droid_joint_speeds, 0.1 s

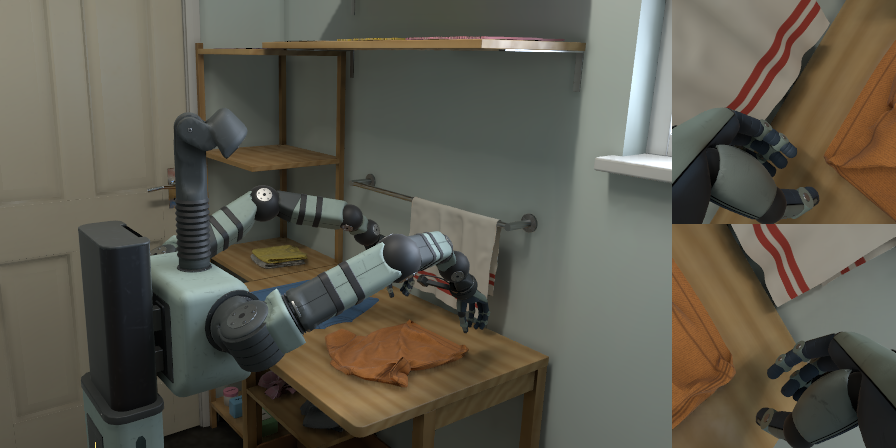R joints 120 20 48 67 41 -13 -46, 676 -173 97, 0 -3 -100, 98 21 0, 22, tips 10 23 103, 22 59 105, 2 56 102, -11 61 102. L joints 119 9 47 62 39 -16 -38, 678 87 101, 0 0 -100, -97 23 0, 30, tips 13 -18 105, 18 -60 105, 3 -61 105, -10 -61 102. Torso joints 566. Base. Camera -437 -1176 726, 56 79 -25, 82 -58 1

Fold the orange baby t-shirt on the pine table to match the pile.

[0.45, 0.37, 0.05, 0.80, 0.20, 0.09, 0.15, 0.59, 0.000, 0.000, 0.000, -0.014, 0.003, 0.006, 0.000, 0.000, 0.000, 0.000, 0.000, 0.000, 0.46, 0.44, 0.12, 0.98, 0.11, 0.24, 0.17, 0.63, 0.000, 0.000, 0.000, 0.000, 0.000, 0.000, 0.000, 0.000, 0.000, 0.000, 0.000, 0.000, 0.000, 0.000, 0.000, 0.00]
